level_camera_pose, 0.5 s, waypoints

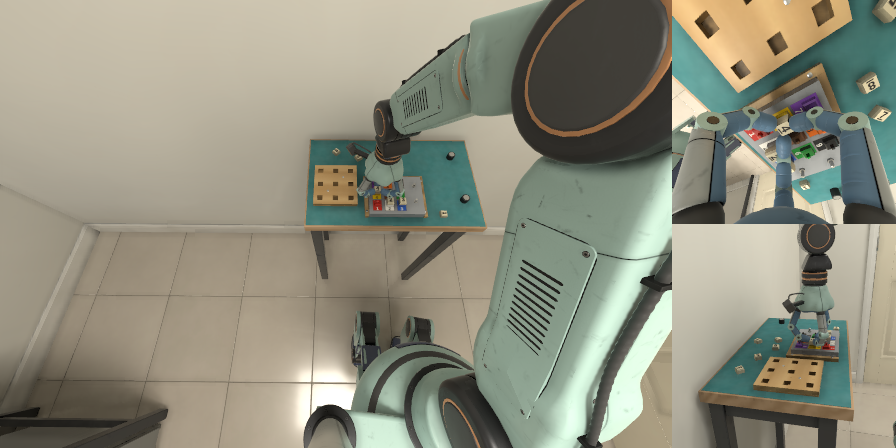R 114 594 370, 0 100 1, 88 0 48, 17, tips 0 -17 131, 14 7 132, -15 8 131. Base. Camera 1429, 0 91 41, 100 0 0
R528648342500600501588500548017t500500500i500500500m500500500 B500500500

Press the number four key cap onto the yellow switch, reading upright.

R530645342500600501588500548026t500496500i505503500m496502501
